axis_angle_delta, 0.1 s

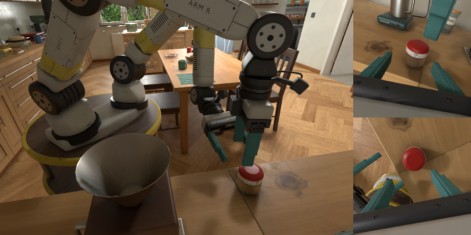R 663 -19 120, -3 0 -100, 55 -84 -2, 80. L 638 40 53, 76 -55 -33, -59 -81 0, 86. Camera 760 -423 432, -51 70 -50, 82 58 -3

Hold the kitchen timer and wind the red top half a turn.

right position: 2.2 0.4 -1.3; rotation: -0.06 -0.67 0.74 2.0
left position: -0.1 -0.6 -0.3; rotation: -0.53 -0.68 -0.51 5.9
